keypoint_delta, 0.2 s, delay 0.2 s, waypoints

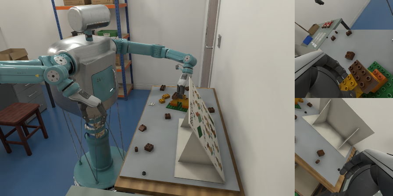R -226 434 647, 0 100 0, 98 0 -18, 43, tips 15 18 125, 21 76 125, 4 76 125. L 193 560 1082, 3 100 -2, 47 1 88, 26, tips 16 -26 124, 21 -67 125, 4 -67 125. Base. Camera 659, -2 47 88, 100 4 0

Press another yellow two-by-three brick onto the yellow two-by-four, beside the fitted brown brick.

R500500500i500500500m500500500 L503493499500499507495499496t500504500i500497500m500497500 B500500500
